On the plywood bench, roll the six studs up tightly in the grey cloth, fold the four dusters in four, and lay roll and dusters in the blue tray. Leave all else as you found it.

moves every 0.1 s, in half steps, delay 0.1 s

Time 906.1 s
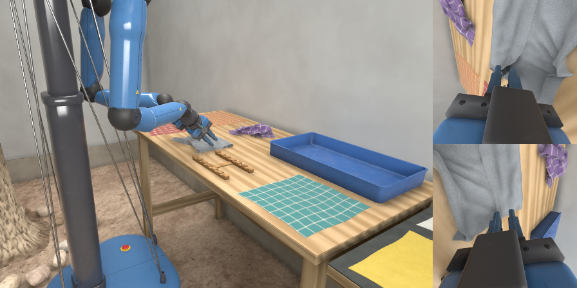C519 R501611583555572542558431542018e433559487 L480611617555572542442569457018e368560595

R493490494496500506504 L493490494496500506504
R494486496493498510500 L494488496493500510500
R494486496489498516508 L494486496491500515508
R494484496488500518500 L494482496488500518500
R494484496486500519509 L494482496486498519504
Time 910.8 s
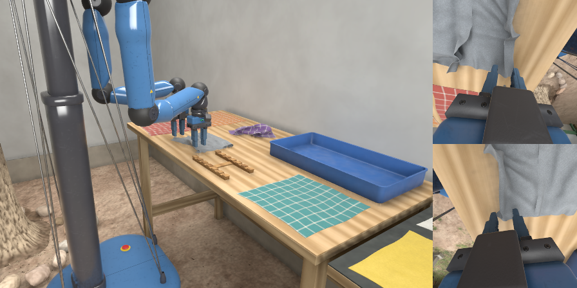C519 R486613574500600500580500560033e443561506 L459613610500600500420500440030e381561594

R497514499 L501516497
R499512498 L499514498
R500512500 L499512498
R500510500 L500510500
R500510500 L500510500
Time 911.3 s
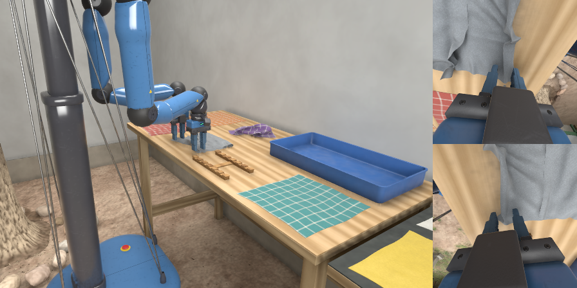C519 R485617573500600500580500560033e443561506 L459618609500600500420500440030e381561594

R500508500 L500508500
R500506500500500500497 L500506500
hold
hold
R500502500500500500496
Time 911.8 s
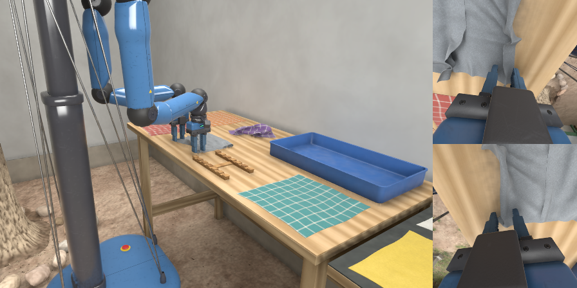C519 R485619573500600500580500560033e443561506 L459619609500600500420500440030e381561594

hold
R500502500500500500503
hold
hold
R501502502501500502497 L503504501500500500495
R503502503501500502490 L503504503500500500490
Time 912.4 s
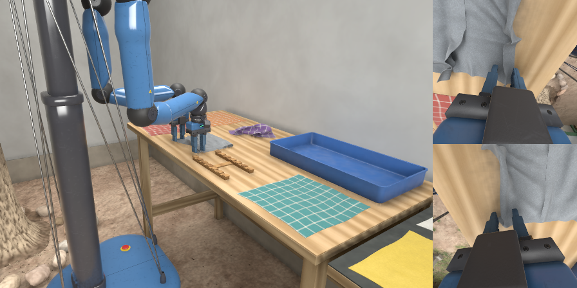C519 R485619573501600500580500560032e443561505 L459619609500600500420500440030e381561594

R506502504 L504504505500500500490
R506502504500500500490 L506504504500500500490
R506502504 L506504504500500500495
R503502503500500500490 L506504504500500500490
R503502503 L504504505500500500490
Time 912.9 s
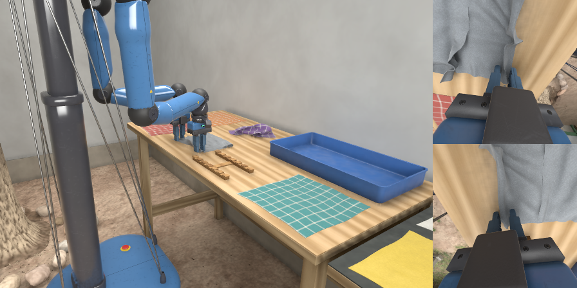C519 R486619574500600500580500560022e443561507 L460619610500600500420500440020e382561594

R506502504500500500490 L504504505502500499490
R507502506500500500490 L507504506500500500495
R507502506498500501494 L510504507500500500495
R506502504498500501495 L506504504500500500495
hold
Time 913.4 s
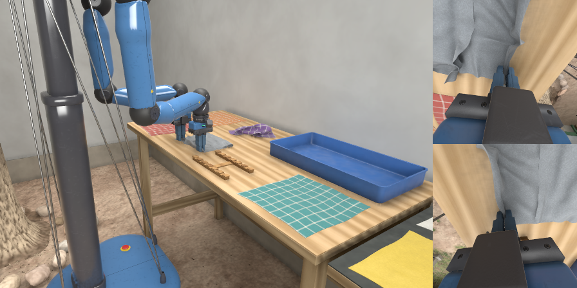C519 R487619575500600500580500560007e444561508 L462619611500600500420500440010e384561595

hold
hold
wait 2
R501494497 L500496500
R501486497 L498488501
R501480497 L499482503500498500490
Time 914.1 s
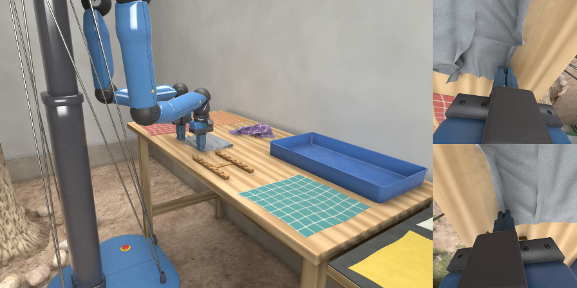C519 R488619575500600500580500560002e444561508 L462619611500600500420500440005e384561595

R503478497 L499478503
R504474498 L499476503
R505472502 L502472504
R508470503 L503470507
R510470502 L506470508
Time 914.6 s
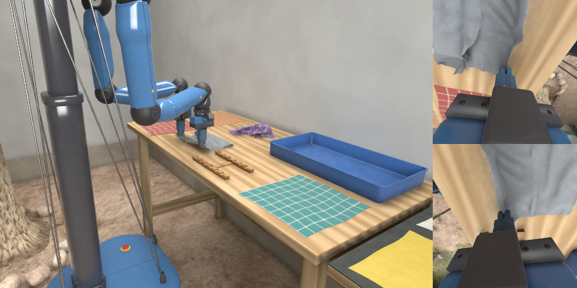C519 R489612575500600500580500560002e445561509 L462613612500600500420500440002e384561595

R513470505 L509470511
R516470506 L510470513
R517468510 L514470516
R521470513 L516470517
R524472516 L519472518
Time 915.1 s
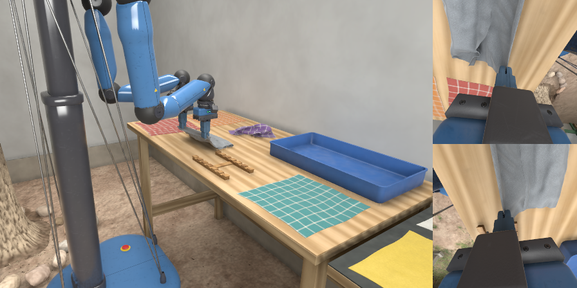C519 R493604576500600500580500560002e448560512 L465604616500600500420500440002e389561596

R525474517 L521474519
R525476517 L524478520
R525480517 L524480520
R526484519 L524484520
R526486519 L526486519
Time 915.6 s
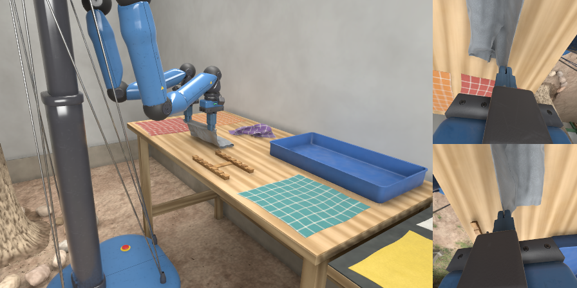C519 R499597581500600500580501560002e453559520 L471597621500600499420500440002e397560599

R525490517 L523490518
R524492516 L521492517
R522494515 L520496515
R516496512 L516498512
R513498510 L511498510
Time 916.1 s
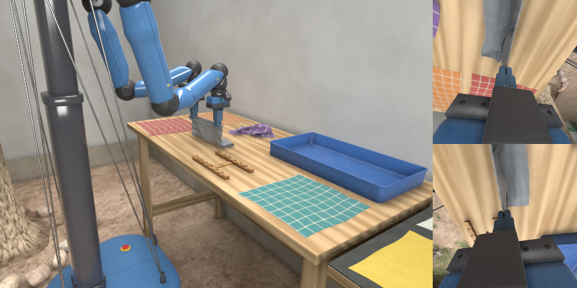C519 R506594586500600499580501560002e459556526 L477595625500600499420500440002e405558602

R510500507 L508498508
R506500504 L504498505
hold
hold
hold
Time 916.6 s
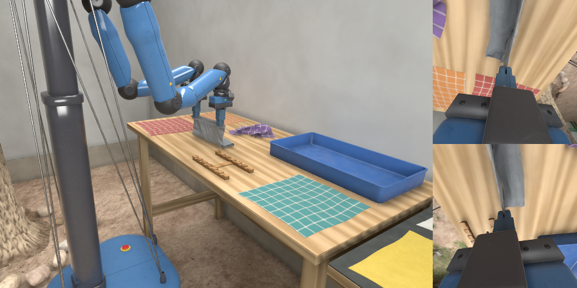C519 R508594588500600499580501560002e460556528 L480595627500600500420500440002e407557603

hold
hold
R499498498
R500496500 L500496500
R500494500 L500494500
R503494501 L501494502
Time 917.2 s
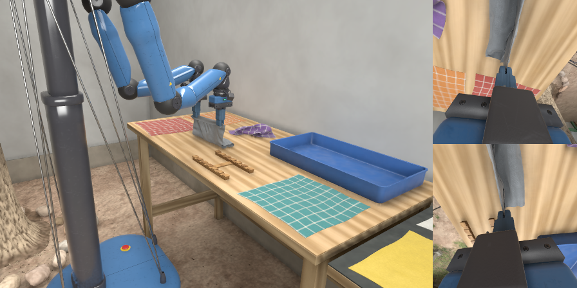C519 R508594588500600500580500560002e460556528 L480594627500600500420500440002e407557603

R505494502 L504494505
R506494504 L507492506
R510496507 L510494507
R512498508 L510498509
R515500509 L514500511
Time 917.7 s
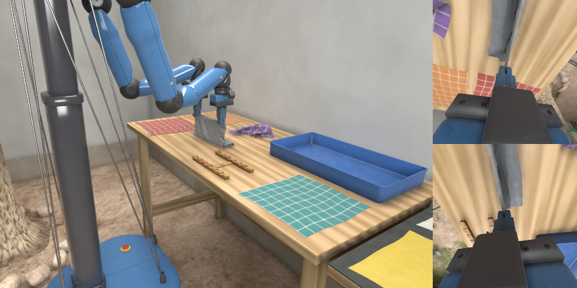C519 R510593589500600500580500560002e462555529 L481593628500600500420500440002e409557603

R516500511 L515500513
R514502511 L514502511
R513504510 L511504510
R510502507 L508502508
hold
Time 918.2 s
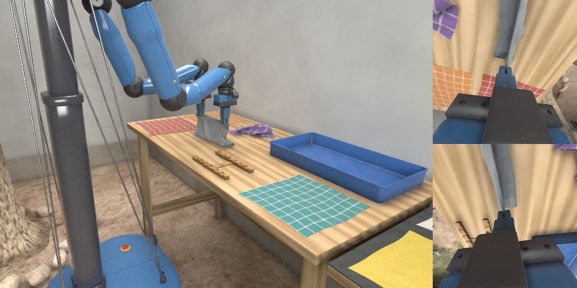C519 R514593592500600499580501560002e465553532 L485593631500600500420500440002e412555605

hold
hold
R503500503 L503502503501500502500
R510504507499500503500 L510504507499500503500
R515506509497500503500 L514506511497500503500
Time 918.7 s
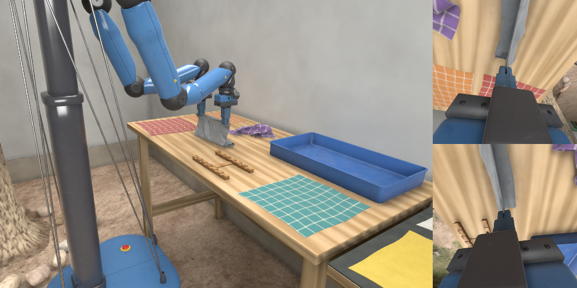C519 R514593593500600500580500560002e465553533 L486594632500600500420500440002e413555605

R516508512497500503500 L517508514497500503500
R517510514497500503500 L517510514498500505500
R518512512497500503500 L516512512497500503500
R518514512497500503500 L516514512497500503500
R516514512497500503500 L515514513497500503500
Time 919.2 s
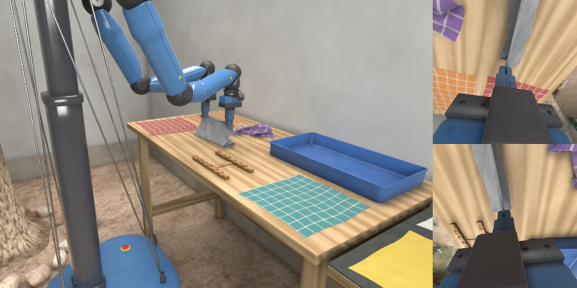C519 R519596596496600497580505560002e470549538 L490596635496600497420495440002e419552608

R516514511497500503500 L514514511497500503500
R513512510497500503500 L514512511499500503500
R512510508 L511510510499500503500
R510508507499500503500 L510508509497500503500
R510504507497500503500 L507504506497500503500
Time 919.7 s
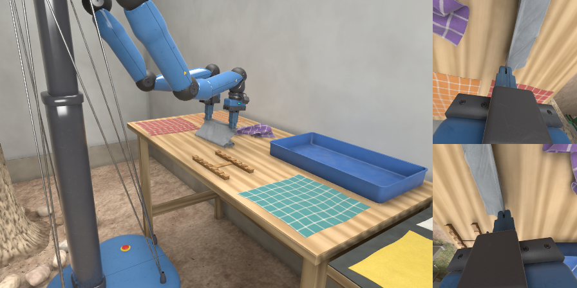C519 R523600599492600494580510560002e475545542 L494600638493600494421491440002e425549611

R510500507497500503500 L507500506497500503500
R507498506497500503500 L507500506497500503500
R506496504497500503500 L504498505497502503500
R505494502497500503500 L503494503497502503500
R503494501497500503500 L503494501498500505500
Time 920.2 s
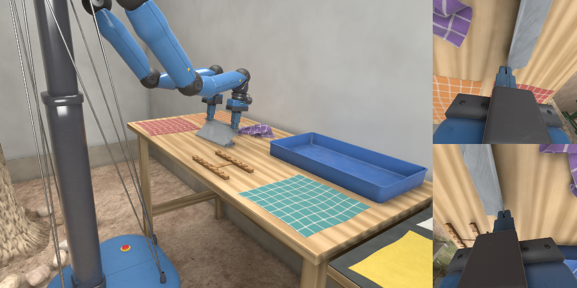C519 R525601601489599491579514559002e479542546 L496601640489599491421486441002e429546614

R503496501497500503500 L501496502
L501498502499500503500
R501498502498500501500 L501500502
hold
hold
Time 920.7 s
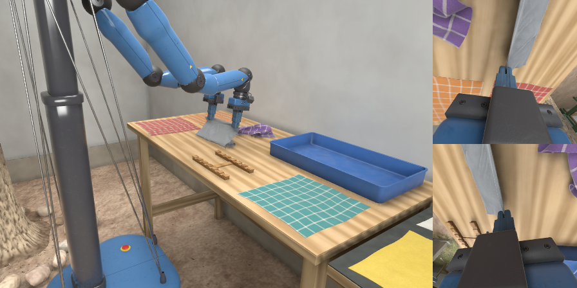C519 R526600601486598489579517559002e481539548 L497600640486598490421483441002e431544615

hold
R506510504499500503500 L503508503499500503500
R512522508 L510516507497500503500
R513522510497500503500 L510518509497500503500
R510520507497500503500 L510518509497500503500
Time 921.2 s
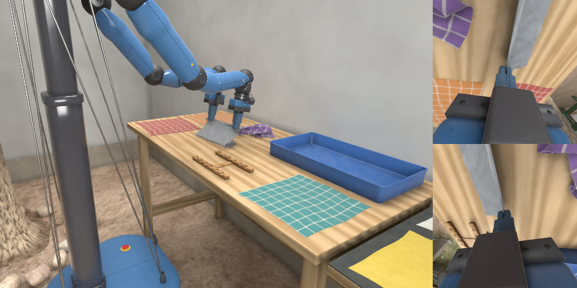C519 R527602602485598488579519559002e483537550 L498602641485598489421481441002e434543616

R509518505 L508520508
R506520504 L504520505
R506520504 L504522505
R505522502 L504524505
R503524503 L503526503
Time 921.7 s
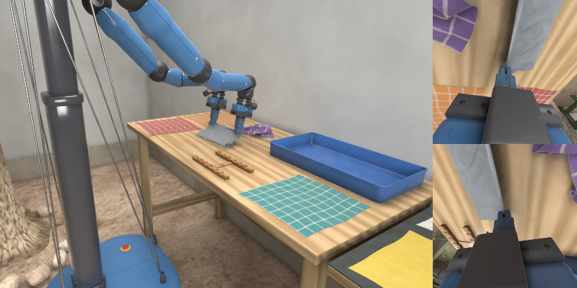C519 R529608604483598487578521559002e487531554 L500608643483598487422479441002e438539618

R503524501 L503524501
R500522500 L501522502
R499518498 L498518501
R497514499 L497516499
R497512499501500497500 L497514497502500499500
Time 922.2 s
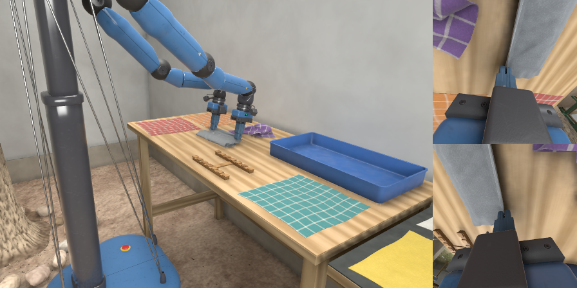C519 R529615604483598487578521559002e490526557 L500615643483598487422479441002e439537619

R499512498 L497510499
R498510496502500499500 L497508499501500497500
L499506498
hold
L500500500
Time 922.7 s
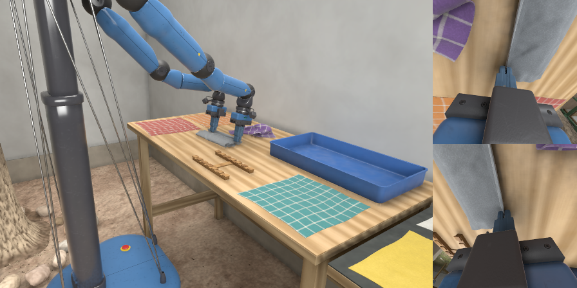C519 R529618604484598488578520559002e489527556 L500617643485598488422481441002e438538619

R500500500
R500500500499500498506 L501500502500500500510
R503500501501500497500 L501500502502500499506
R503500501503500497513 L503500503503500497513
R503502503503500497500 L505502502502500495500
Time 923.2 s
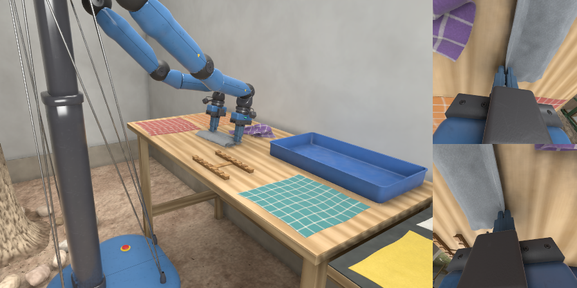C519 R529618604486598489579518559002e489528556 L500617643485598489421481441011e438538619

R504502505504500494513 L505500502504500494508
R506500504504500494500 L504500505505500496500
R506500504504500494500 L506500504504500494500
R510498507506500493500 L509500505504500494500
R507500506504500494500 L507502506502500495500
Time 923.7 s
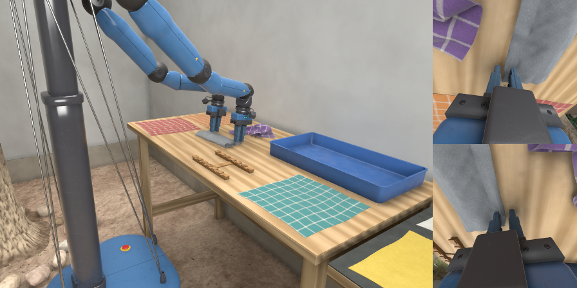C519 R531618605491599493580512559020e486531554 L502618644491599492421488440020e436540618

R509502505504500494500 L510500507502500495500
R510500509504500494500 L510500507504500494500
R510500509503500492500 L512500508505500496500
R510500509505500491500 L510500509505500496500
R510500509506500493500 L510498509504500494500
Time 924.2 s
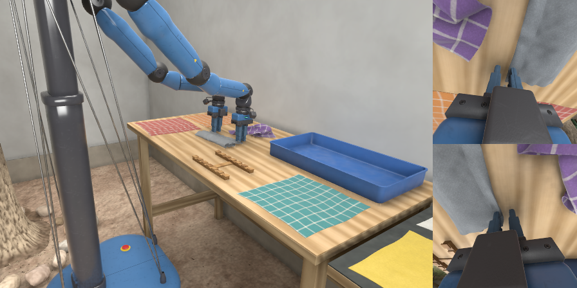C519 R534618607498600496580504560020e485533553 L505618646495600495420493440020e436540618

R512500508506500493500 L510500509504500494500
R512500508504500494500 L512500508504500494500
R510500507504500494500 L512500508504500494500
R510500509504500494500 L510500507
R508500508502500495500 L508500508503500497500
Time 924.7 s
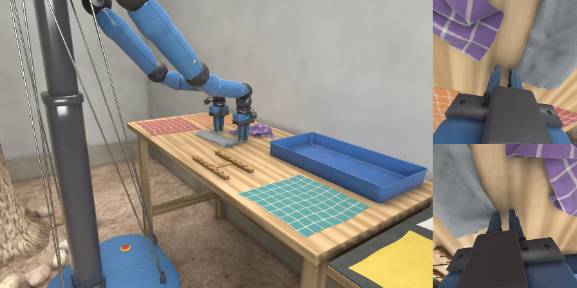C519 R537618609504600501580497560020e484534552 L508618648500600499420500440020e436540618

R508498508503500497500 L508500508502500495500
R506500504503500497500 L504500505
R503500503 L503500503501500497500
R501500502501500497500 L503500501
R500496500 L499496498
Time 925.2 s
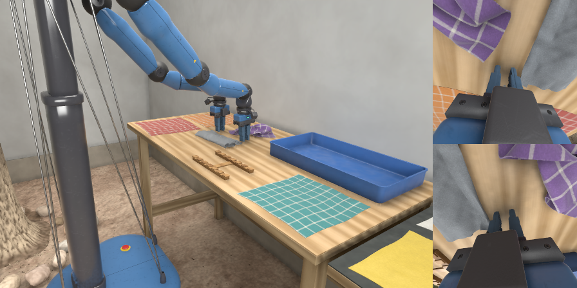C519 R538618611507600503580493560020e485534553 L509618650504600500420503440020e437540618

R497492499500500500505 L499490498501500502505
R497484497501500502500 L497484497
R494478496501500502509 L494478496500500500509
R493476494499500503500 L491476495499500503500
R491474495499500503504 L491474495499500503513
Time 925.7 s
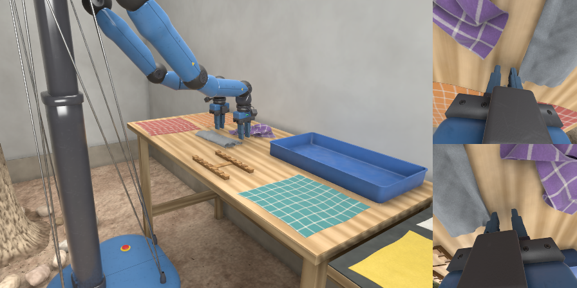C519 R537615610506600503580493560029e483536550 L508615649503600500420502440025e435541617

R494472496499500503500 L493472494499500503500
R493476494499500503500 L493474494
R494480496499500503500 L494478496501500502500
R494484496 L494484496
R497490499 L497492497499500503500
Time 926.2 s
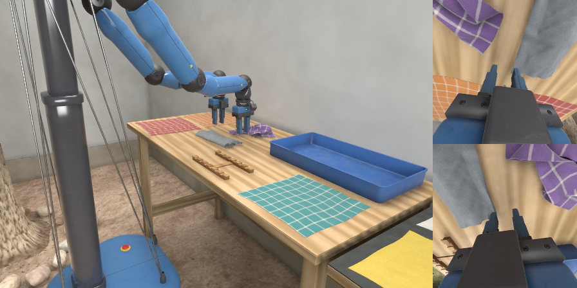C519 R536608609504600502580496560033e481539548 L507608648501600500420501440033e433543616

R500496500500500500503 L498498501499500503503
R500500500 L501500502500500500500
L500500500
hold
hold
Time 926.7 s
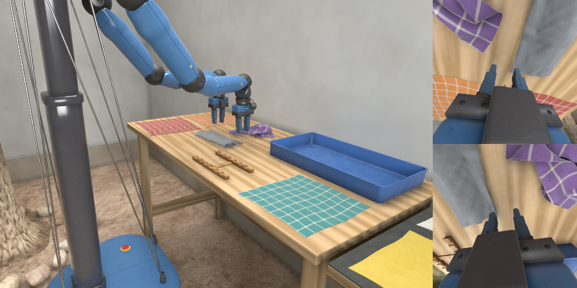C519 R536607609504600502580496560036e481539548 L507607648500600500420500440036e433543616

hold
hold
R495498498 L498498496
R489498496501500502504 L494500492500500500504
R484500494 L489500485
R482500493500500500508 L488500481500498500507
